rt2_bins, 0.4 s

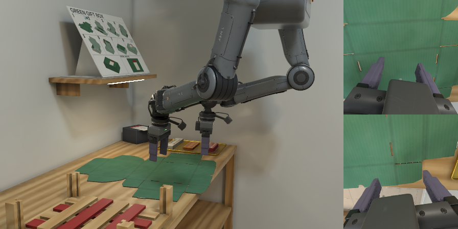R 287 -186 866, 3 4 -100, 27 -96 -3, 94. L 421 -19 868, 9 -9 -99, -6 -99 8, 70. Base. Camera -161 1187 1241, 40 -90 -16, -92 -40 1

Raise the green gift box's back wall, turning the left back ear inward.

0 125 113 113 133 136 112 0 141 97 113 126 134 126 65 128 128 128
